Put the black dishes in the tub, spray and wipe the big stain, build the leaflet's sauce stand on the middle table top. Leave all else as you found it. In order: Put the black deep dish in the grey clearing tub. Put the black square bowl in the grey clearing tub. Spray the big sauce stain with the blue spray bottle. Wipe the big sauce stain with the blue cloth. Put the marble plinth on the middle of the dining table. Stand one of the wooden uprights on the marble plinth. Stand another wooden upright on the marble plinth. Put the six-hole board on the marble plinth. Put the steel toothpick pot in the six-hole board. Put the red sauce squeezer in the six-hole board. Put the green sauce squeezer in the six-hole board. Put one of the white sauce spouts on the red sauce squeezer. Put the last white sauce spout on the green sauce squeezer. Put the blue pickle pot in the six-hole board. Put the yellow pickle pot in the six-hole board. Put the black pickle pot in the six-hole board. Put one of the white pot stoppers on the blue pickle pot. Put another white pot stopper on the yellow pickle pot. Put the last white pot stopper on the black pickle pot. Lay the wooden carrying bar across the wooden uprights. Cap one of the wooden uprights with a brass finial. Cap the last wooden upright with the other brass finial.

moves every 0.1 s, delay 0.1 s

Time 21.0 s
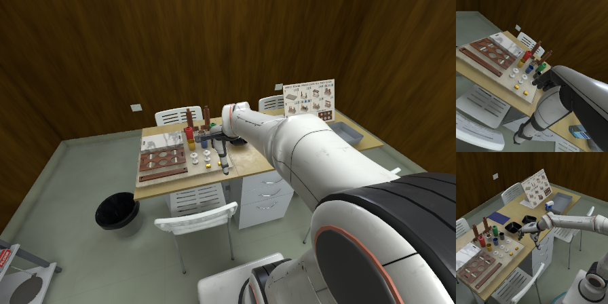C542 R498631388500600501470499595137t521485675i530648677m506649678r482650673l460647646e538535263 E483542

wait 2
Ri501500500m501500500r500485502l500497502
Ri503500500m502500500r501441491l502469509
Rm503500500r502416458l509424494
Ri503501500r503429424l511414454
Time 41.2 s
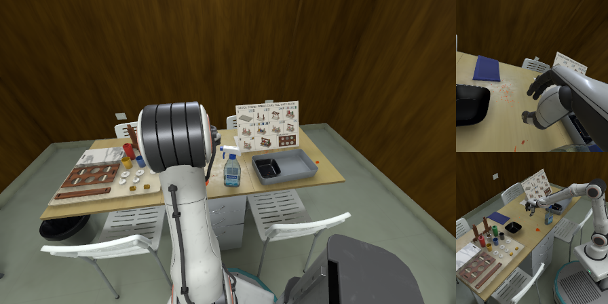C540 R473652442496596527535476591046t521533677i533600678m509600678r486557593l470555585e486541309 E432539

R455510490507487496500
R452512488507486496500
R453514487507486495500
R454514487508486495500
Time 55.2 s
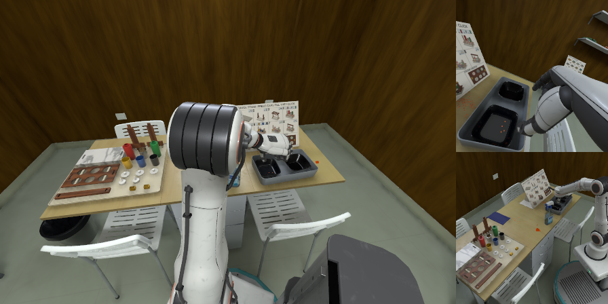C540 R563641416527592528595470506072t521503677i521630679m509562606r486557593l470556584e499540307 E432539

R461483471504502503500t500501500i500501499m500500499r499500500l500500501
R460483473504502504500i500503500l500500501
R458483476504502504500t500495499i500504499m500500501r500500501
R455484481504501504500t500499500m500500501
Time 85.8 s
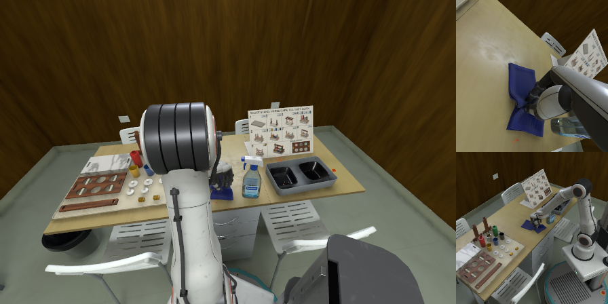C540 R494682405516599496526500596001t520554677i529576679m506575679r482570673l461573655e489540307 E432539

R491495537500500502500
R489497544501500502500
R488498547502500502500
R488498547502500502500
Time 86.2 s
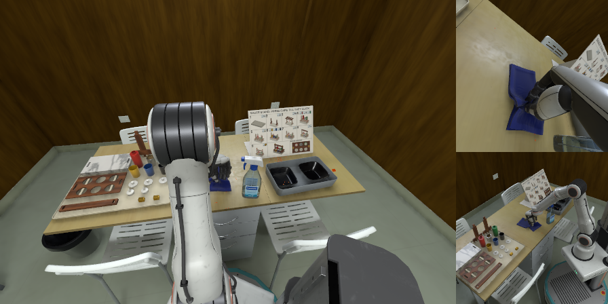C540 R490681420514599495526501596001t520554677i529576679m506575678r482570673l461573655e488544316 E432539

R487498547502500502500
R485498547502499503500
R482498546502498503500
R480498545502498502500
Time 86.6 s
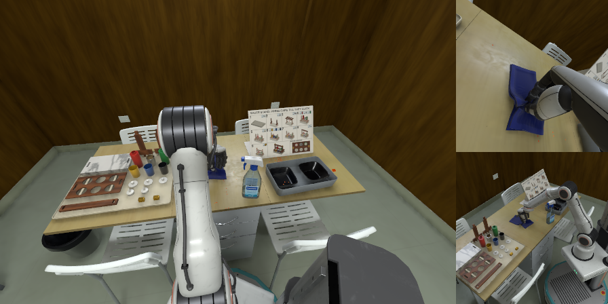C540 R484681440510599496526501597001t520554677i529576679m506575678r482570673l461573655e485552329 E432539

R478498544502498502500
R476498543503497503500
R474498542503497503500
R473498542502497503500
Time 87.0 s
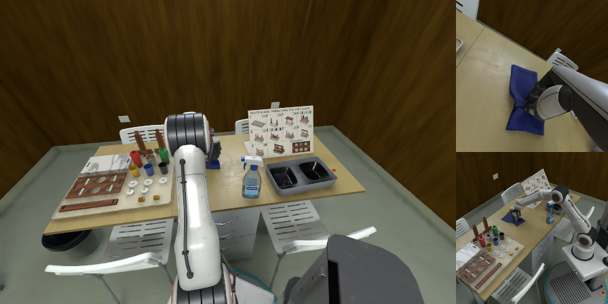C540 R474681460507600497522501597001t521554677i529576679m506575678r482570673l461573655e482563341 E432539

R474498541502496503500
R474499541503496503500
R474499539503497503500
R476499536502497503500
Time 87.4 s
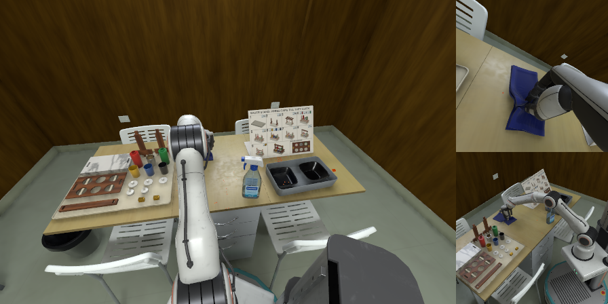C540 R462681478503600498517501599000t521554677i529576679m506575678r482570673l461573655e478577352 E432539

R483498527502498502500
R489498518502499502500
R495498509502499501500
hold
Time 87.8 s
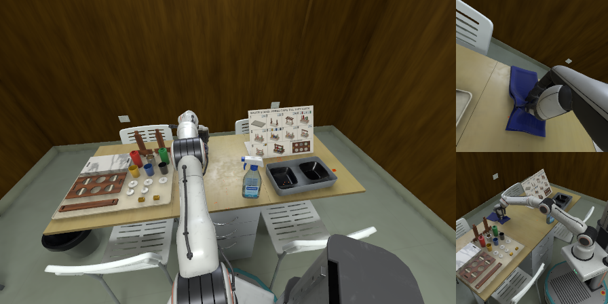C540 R453681490500600499514501599000t521554677i529576679m506575678r482570673l461573655e475593359 E432539

hold
R500498499
hold
hold
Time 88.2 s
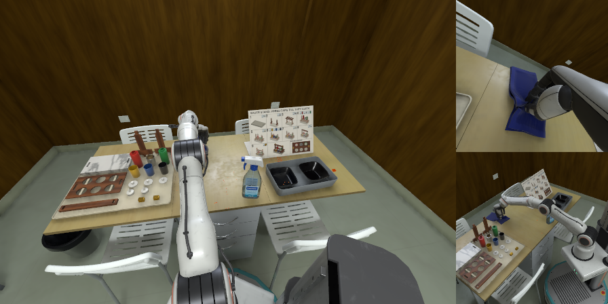C540 R453681491500600500513500599000t521554677i529576679m506575678r482570673l461573655e475594359 E432539

hold
hold
hold
hold
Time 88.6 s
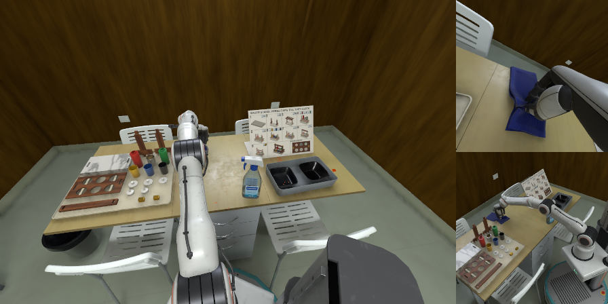C540 R452681491500600500513500599000t521554677i529576679m506575678r482570673l461573655e475594359 E432539

hold
hold
hold
hold
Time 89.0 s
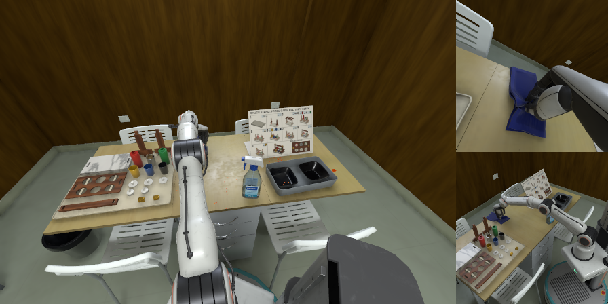C540 R452681491500600500513500599000t521554677i529576679m506575678r482570673l461573655e475594359 E432539

hold
hold
hold
hold
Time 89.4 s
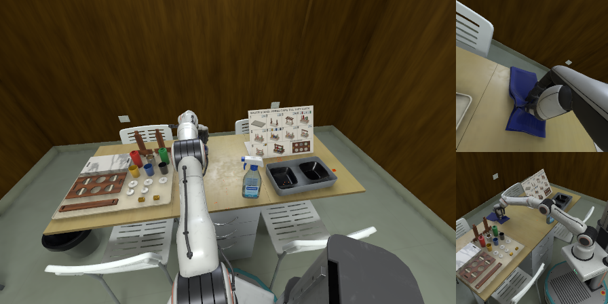C540 R452681491500600500513500599000t521554677i529576679m506575678r482570673l461573655e475594359 E432539

hold
hold
hold
hold
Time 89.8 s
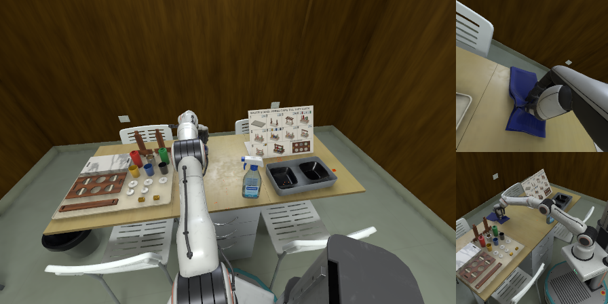C540 R452681491500600500513500599000t521554677i529576679m506575678r482570673l461573655e475594359 E432539

hold
hold
hold
hold
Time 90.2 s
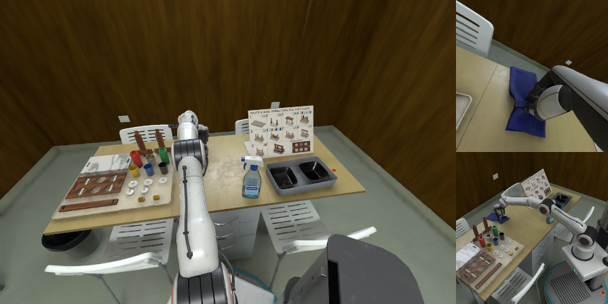C540 R452681491500600500513500599000t521554677i529576679m506575678r482570673l461573655e475594359 E432539

hold
hold
hold
hold
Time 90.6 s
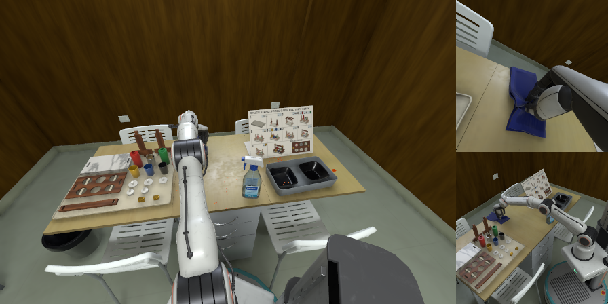C540 R452681491500600500513500599000t521554677i529576679m506575678r482570673l461573655e475594359 E432539

hold
hold
hold
hold
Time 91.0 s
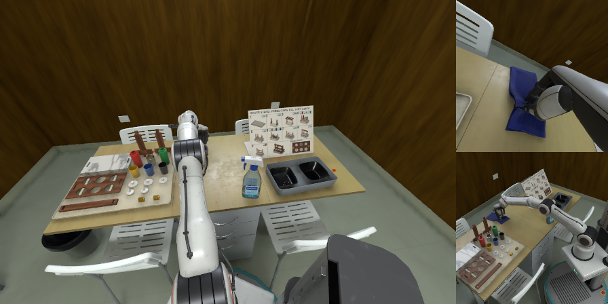C540 R452681491500600500513500599000t521554677i529576679m506575678r482570673l461573655e475594359 E432539

hold
hold
hold
hold
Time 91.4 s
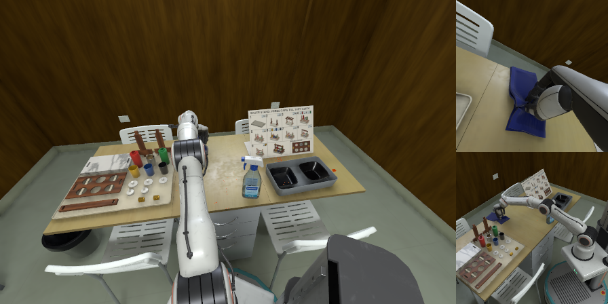C540 R452681491500600500513500599000t521554677i529576679m506575678r482570673l461573655e475594359 E432539

hold
hold
hold
hold
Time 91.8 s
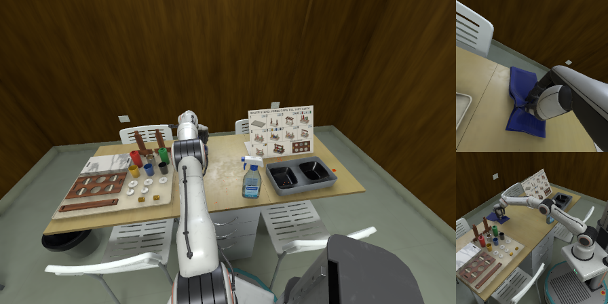C540 R452681491500600500513500599000t521554677i529576679m506575678r482570673l461573655e475594359 E432539

hold
hold
hold
hold
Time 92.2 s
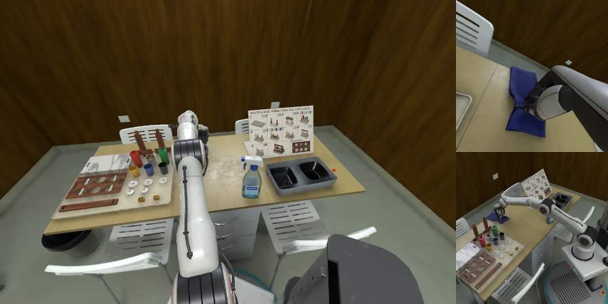C540 R452681491500600500513500599000t521554677i530576679m506575678r482570673l461573655e475594359 E432539

hold
hold
hold
hold
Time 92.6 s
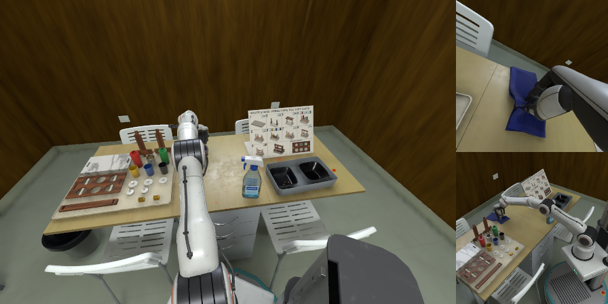C540 R452681491500600500513500599000t521554677i530576679m506575678r482570673l461573655e475594359 E432539

hold
hold
hold
hold
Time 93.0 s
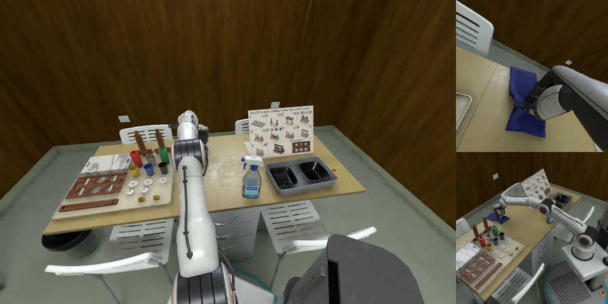C540 R452681491500600500513500599000t521554677i530576679m506575678r482570673l461573655e475594359 E432539

hold
hold
hold
hold
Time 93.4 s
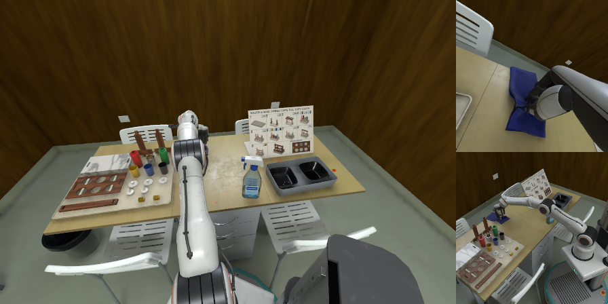C540 R452681491500600500513500599000t521554677i530576679m506575678r482570673l461573655e475594359 E432539

hold
hold
hold
hold
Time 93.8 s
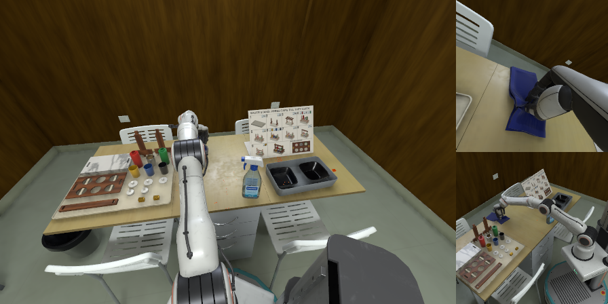C540 R452681491500600500513500599000t521554677i530576679m506575678r482570673l461573655e475594359 E432539

hold
hold
hold
hold
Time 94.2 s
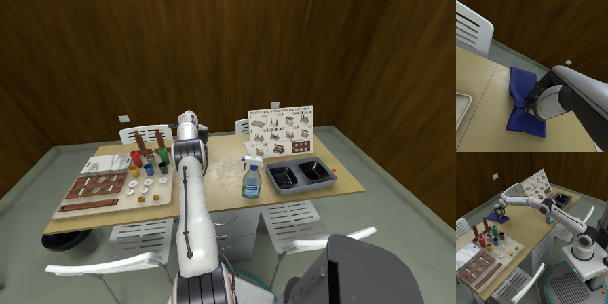C540 R452681491500600500513500599000t521554677i530576679m506575678r482570673l461573655e475594359 E432539

hold
hold
hold
hold
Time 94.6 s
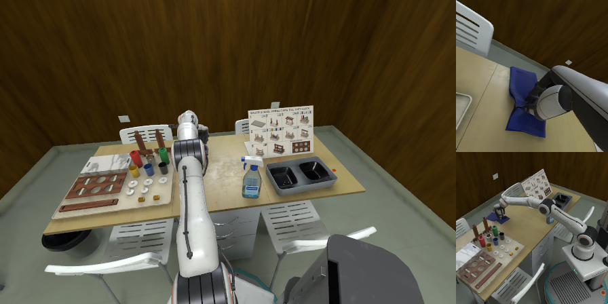C540 R452681491500600500513500599000t521554677i530576679m506575678r482570673l461573655e475594359 E432539

hold
hold
hold
hold
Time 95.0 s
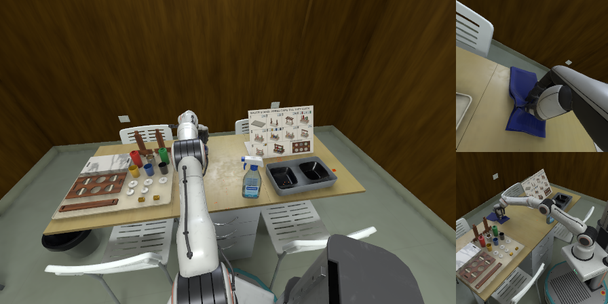C540 R452681491500600500513500599000t521554677i530576679m506575678r482570673l461573655e475594359 E432539

hold
hold
hold
hold
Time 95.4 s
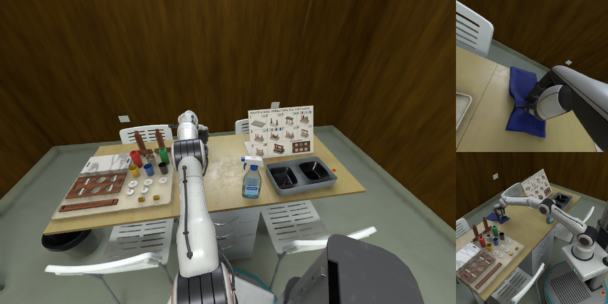C540 R452681491500600500513500599000t521554677i530576679m506575678r482570673l461573655e475594359 E432539

hold
hold
hold
hold
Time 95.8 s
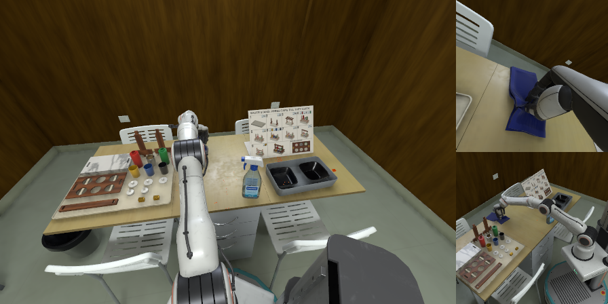C540 R452681491500600500513500599000t521554677i529576679m506575678r482570673l461573655e475594359 E432539

hold
hold
hold
hold
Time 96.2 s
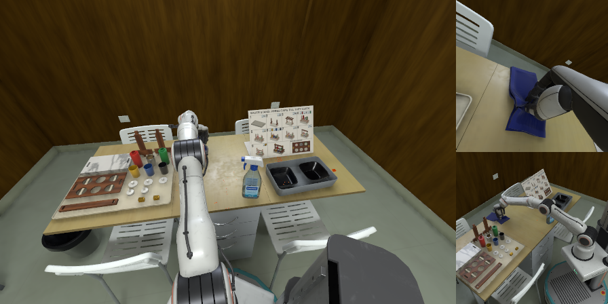C540 R452681491500600500513500599000t521554677i529576679m506575678r482570673l461573655e475594359 E432539

hold
hold
hold
hold
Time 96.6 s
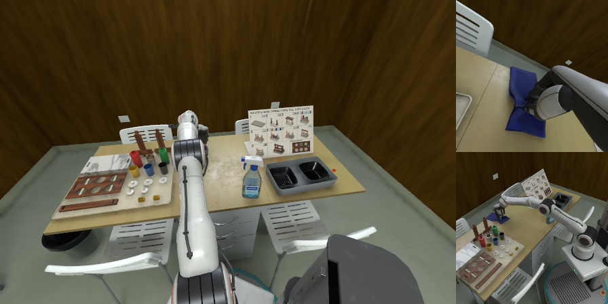C540 R452681491500600500513500599000t521554677i530576679m506575678r482570673l461573655e475594359 E432539

hold
hold
hold
hold
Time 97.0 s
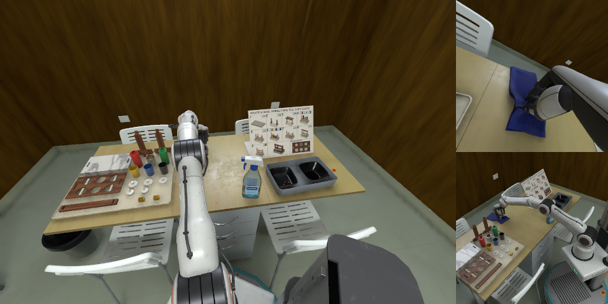C540 R452681491500600500513500599000t521554677i530576679m506575678r482570673l461573655e475594359 E432539

hold
hold
hold
hold
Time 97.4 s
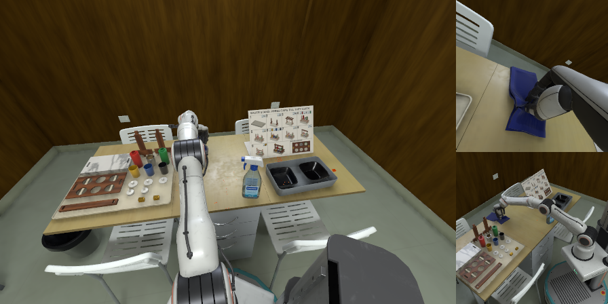C540 R452681491500600500513500599000t521554677i530576679m506575678r482570673l461573655e475594359 E432539

hold
hold
hold
hold
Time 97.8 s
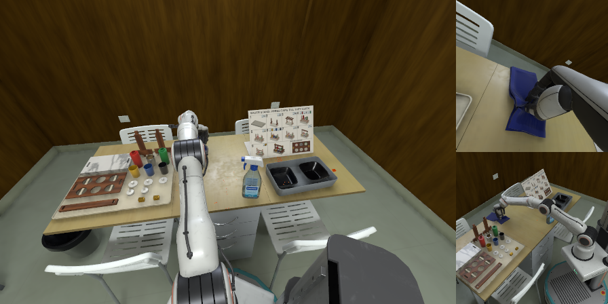C540 R452681491500600500513500599000t521554677i530576679m506575678r482570673l461573655e475594359 E432539

hold
hold
hold
hold
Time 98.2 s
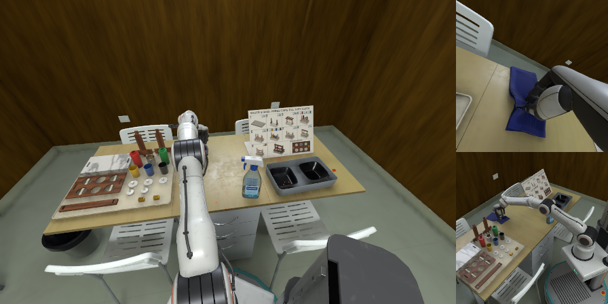C540 R452681491500600500513500599000t521554677i529576679m506575678r482570673l461573655e475594359 E432539

hold
hold
hold
hold
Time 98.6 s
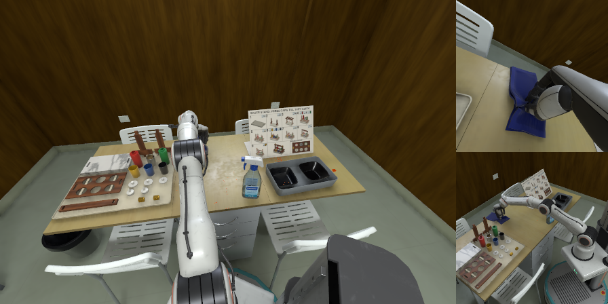C540 R452681491500600500513500599000t521554677i529576679m506575678r482570673l461573655e475594359 E432539

hold
hold
hold
hold
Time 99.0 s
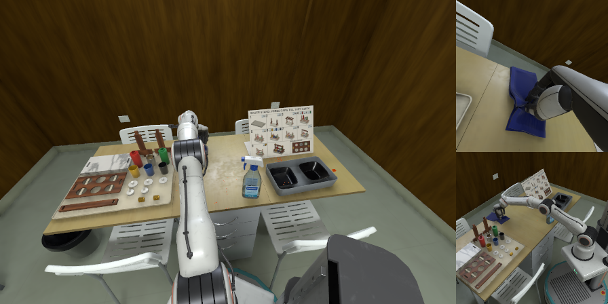C540 R452681491500600500513500599000t521554677i530576679m506575678r482570673l461573655e475594359 E432539

hold
hold
hold
hold
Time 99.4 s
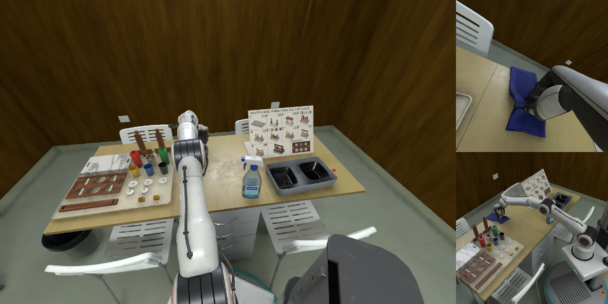C540 R452681491500600500513500599000t521554677i530576679m506575678r482570673l461573655e475594359 E432539

hold
hold
hold
hold
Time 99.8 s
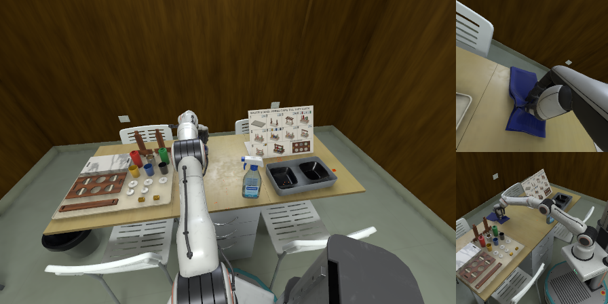C540 R452681491500600500513500599000t521554677i530576679m506575678r482570673l461573655e475594359 E432539

hold
hold
hold
hold
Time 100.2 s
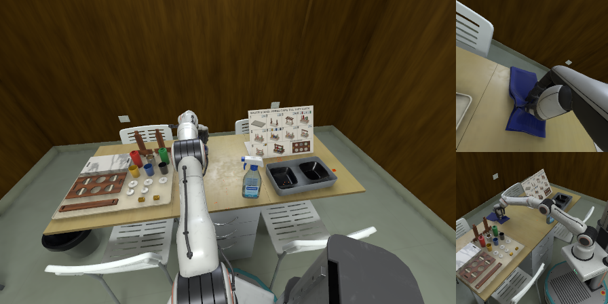C540 R452681491500600500513500599000t521554677i530576679m506575678r482570673l461573655e475594359 E432539

hold
hold
hold
hold
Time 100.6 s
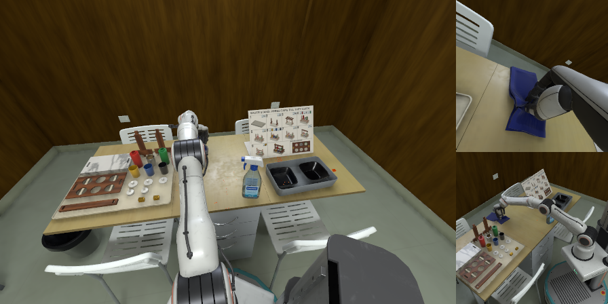C540 R452681491500600500513500599000t521554677i530576679m506575678r482570673l461573655e475594359 E432539

hold
hold
hold
hold
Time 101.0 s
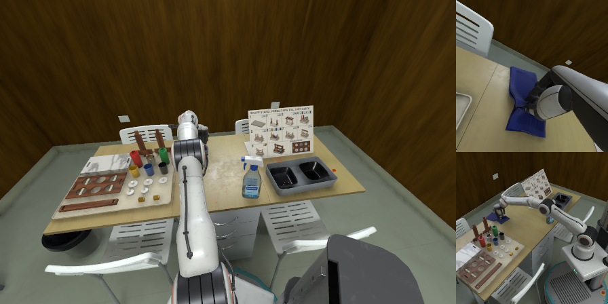C540 R452681491500600500513500599000t521554677i530576679m506575678r482570673l461573655e475594359 E432539

hold
hold
hold
hold
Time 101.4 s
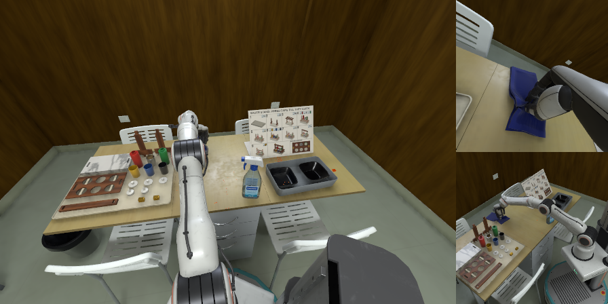C540 R452681491500600500513500599000t521554677i530576679m506575678r482570673l461573655e475594359 E432539

hold
hold
hold
hold
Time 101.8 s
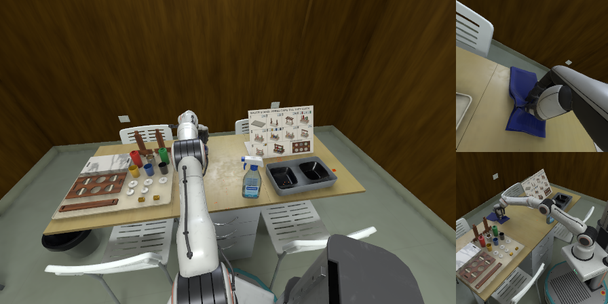C540 R452681491500600500513500599000t521554677i529576679m506575678r482570673l461573655e475594359 E432539

hold
hold
hold
hold
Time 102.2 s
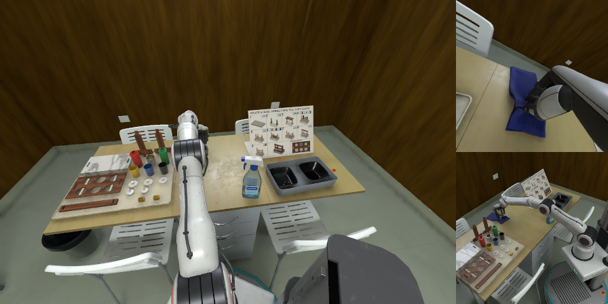C540 R452681491500600500513500599000t521554677i530576679m506575678r482570673l461573655e475594359 E432539

hold
hold
hold
hold
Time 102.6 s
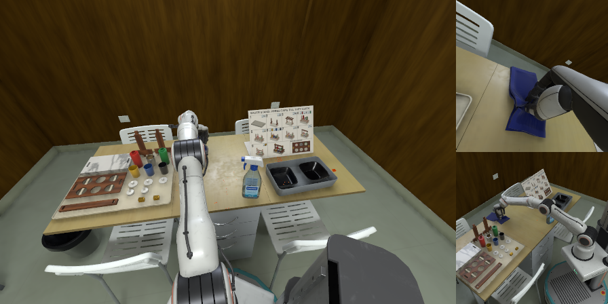C540 R452681491500600500513500599000t521554677i529576679m506575678r482570673l461573655e475594359 E432539

hold
hold
hold
hold
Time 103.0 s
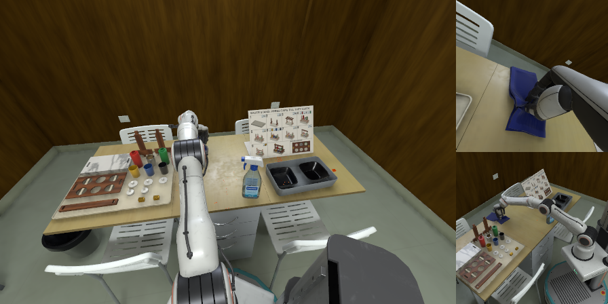C540 R452681491500600500513500599000t521554677i530576679m506575678r482570673l461573655e475594359 E432539

hold
hold
hold
hold
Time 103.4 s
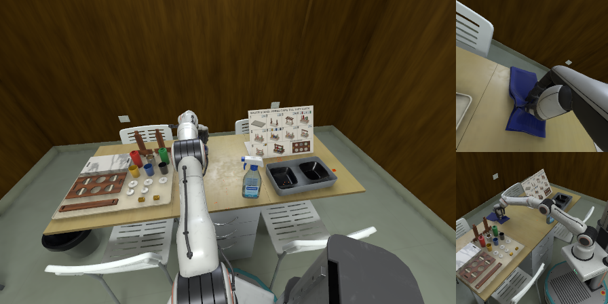C540 R452681491500600500513500599000t521554677i530576679m506575678r482570673l461573655e475594359 E432539

hold
hold
hold
hold
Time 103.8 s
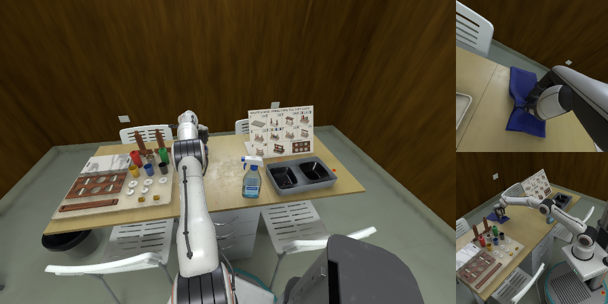C540 R452681491500600500513500599000t521554677i530576679m506575678r482570673l461573655e475594359 E432539

hold
hold
hold
hold
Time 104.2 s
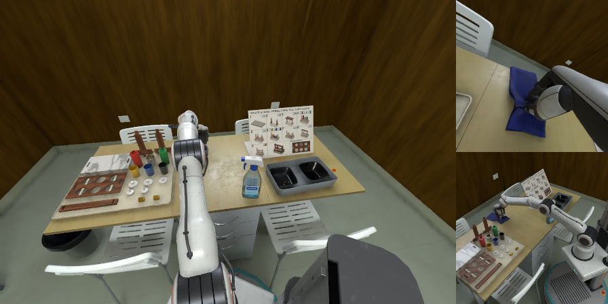C540 R452681491500600500513500599000t521554677i530576679m506575678r482570673l461573655e475594359 E432539

hold
hold
hold
hold
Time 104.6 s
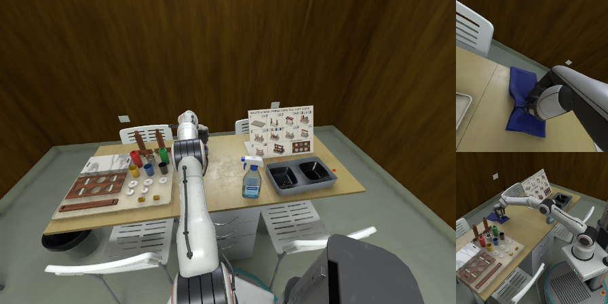C540 R452681491500600500513500599000t521554677i530576679m506575678r482570673l461573655e475594359 E432539

hold
hold
hold
R501498499t503525491i499486495m500495497r500502500l500502500
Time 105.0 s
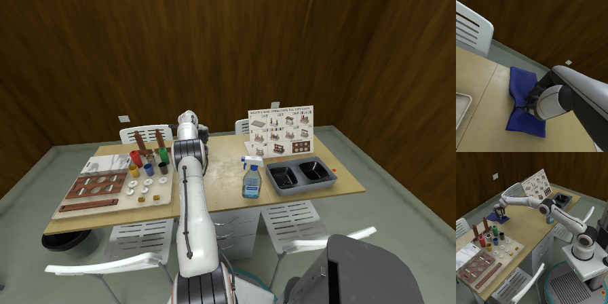C540 R452681491500600500513500599000t521554677i530576679m506575678r482570673l461573655e475594359 E432539

R501497499t502509496i500498498m500504499r499511500l500508500
R500496499t501494499i500511500m500512500r500520501l499514500
R500493499t500489500i500515500m500514500r500516500l500517500
R500484499t500487500i500513499m500512500r501511499l500511500
